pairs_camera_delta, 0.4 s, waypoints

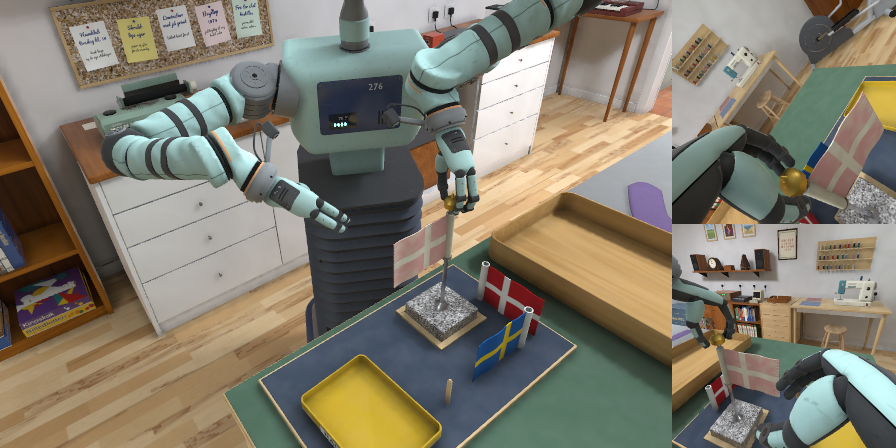R -3 -15 731, 62 30 72, 58 44 -69, 38, tips 13 14 105, 18 65 105, 4 64 105. L 192 -38 739, 7 81 58, -38 -51 77, 31, tips 13 -17 104, 20 -61 105, 5 -61 106. Base. Camera 689, -6 -82 -57

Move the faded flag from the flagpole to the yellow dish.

R: position x=+1 y=+0 z=+0 rotation rx=+0.0 ry=+0.1 rz=+0.0 grip=+1 thumb thumb_x=+0 thumb_y=+0 thumb_z=+0 index index_x=+0 index_y=+0 index_z=-1 middle middle_x=+0 middle_y=+0 middle_z=+0 | L: position x=+1 y=+0 z=-1 rotation rx=+2.3 ry=+30.6 rz=+22.3 grip=-1 thumb thumb_x=+0 thumb_y=+1 thumb_z=+0 index index_x=+0 index_y=+0 index_z=+0 middle middle_x=+0 middle_y=+0 middle_z=+0 | base forward=+0 left=+0 turn_left=+0.0
